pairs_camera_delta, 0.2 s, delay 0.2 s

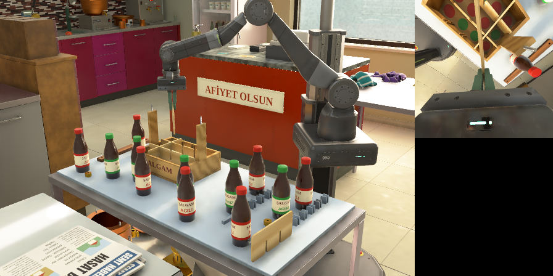R -140 -126 1825, 2 94 34, -99 5 -9, 4. Base. Camera 724, -2 -94 -34

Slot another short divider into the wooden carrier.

position x=+21 y=+10 z=-35 rotation rx=+0.5 ry=+16.0 rz=+5.6 grip=-4 | base forward=+0 left=+0 turn_left=+0.0
